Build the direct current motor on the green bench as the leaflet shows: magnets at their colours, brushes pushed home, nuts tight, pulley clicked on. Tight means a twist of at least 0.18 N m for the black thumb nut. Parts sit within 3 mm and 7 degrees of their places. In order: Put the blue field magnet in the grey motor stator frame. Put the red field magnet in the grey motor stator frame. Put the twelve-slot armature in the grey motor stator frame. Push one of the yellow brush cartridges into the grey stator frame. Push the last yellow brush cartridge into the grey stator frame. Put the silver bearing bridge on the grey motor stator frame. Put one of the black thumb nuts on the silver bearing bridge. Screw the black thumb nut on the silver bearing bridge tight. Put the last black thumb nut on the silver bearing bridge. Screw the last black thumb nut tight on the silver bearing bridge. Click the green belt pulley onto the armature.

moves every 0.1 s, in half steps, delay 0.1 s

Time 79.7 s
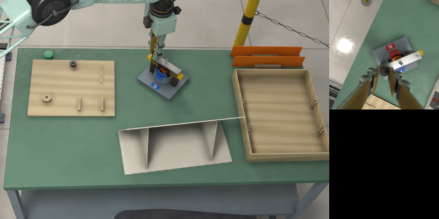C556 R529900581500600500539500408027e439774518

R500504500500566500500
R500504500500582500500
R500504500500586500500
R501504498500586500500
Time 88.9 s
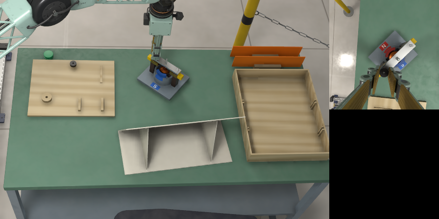C556 R530901582501600500504500400026e439774518

R500500500500522500500
R500500500500554500500
R500500500500578500500
R500500500500584500500
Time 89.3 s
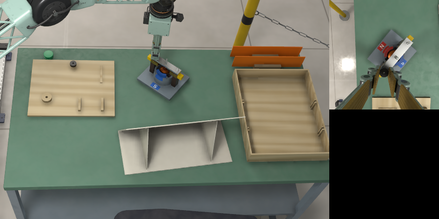C556 R530901582501600500486500401025e439774518

R500500500500584500500
R500500500500584500500
R500500500500584500500
R500500500500584500500
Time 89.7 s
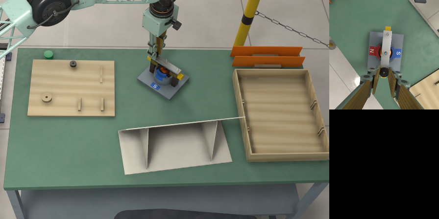C556 R530901582500600500432500426025e439775518

R500500500500586500500
R500500500502586501500
R500500500502584501500
R500500500500584500500
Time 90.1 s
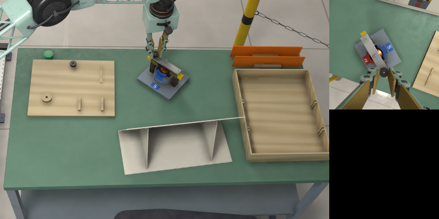C556 R530901582500600500402500479025e439775518

R500500500500586500500
R500500500500586500500
R500500500500584500500
R500500500500584500500
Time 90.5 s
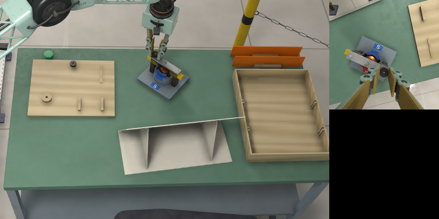C556 R529901582500600500408500539025e439775518

R500500500500584500500
R502500501500586500500
R502500501500586500500
R502498501500584500500
